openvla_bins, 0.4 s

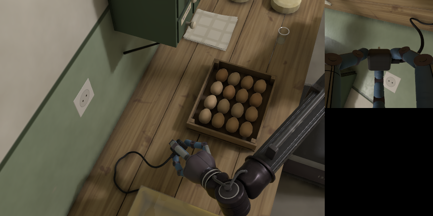R 48 112 1045, -46 -40 79, -86 41 -30, 35, tips 0 -27 145, 24 15 146, -18 11 145. Camera 1139, -4 -53 -85

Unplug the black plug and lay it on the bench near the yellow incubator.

160 151 142 83 131 165 36 128 128 128 128 128 128 128 128 128
